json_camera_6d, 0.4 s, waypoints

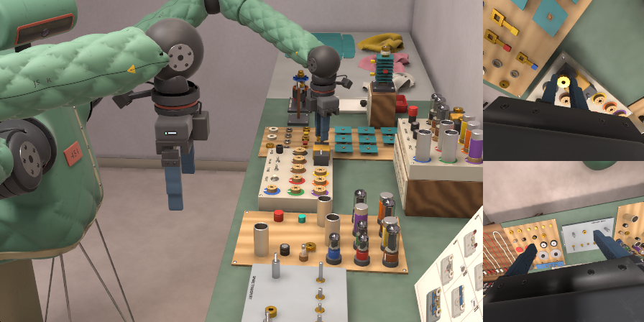R -91 34 987, 3 90 43, 7 -43 90, 110. L 224 -75 1799, 3 90 43, 33 39 -86, 23. Base. Camera 793, -3 -91 -42
{"right": {"position": [-0.091, 0.034, 0.987], "rotation": [-0.997, -0.008, 0.078, 0.074, -0.426, 0.902], "gripper": 0.110}, "left": {"position": [0.224, -0.075, 1.799], "rotation": [0.944, -0.165, 0.286, 0.329, 0.394, -0.858], "gripper": 0.023}, "base": [0.000, 0.000, 0.000]}

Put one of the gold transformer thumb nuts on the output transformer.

{"right": {"position": [-0.091, 0.033, 0.987], "rotation": [-0.997, -0.007, 0.078, 0.074, -0.425, 0.902], "gripper": 0.110}, "left": {"position": [0.224, -0.065, 1.803], "rotation": [0.947, -0.162, 0.279, 0.321, 0.394, -0.862], "gripper": 0.000}, "base": [0.000, 0.000, 0.000]}
